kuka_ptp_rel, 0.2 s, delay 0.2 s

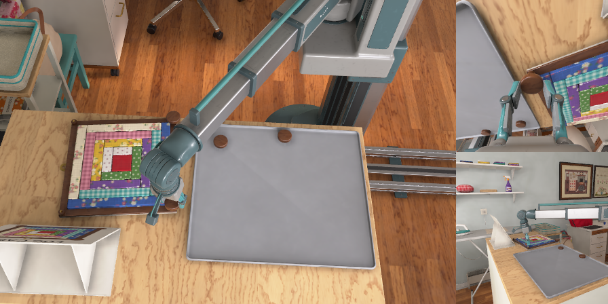R joints -57 90 195 196 -3 -98 -19, 509 676 60, -4 -15 -99, 97 -26 0, 42. Torso joints 660. Camera 373 1256 1220, -1 -54 -84, -100 -3 3

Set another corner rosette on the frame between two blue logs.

PTP_REL {A1 0.01, A2 -0.41, A3 -0.2, A4 -0.2, A5 0.00, A6 0.42, A7 0.01}
GRIP(32.2)
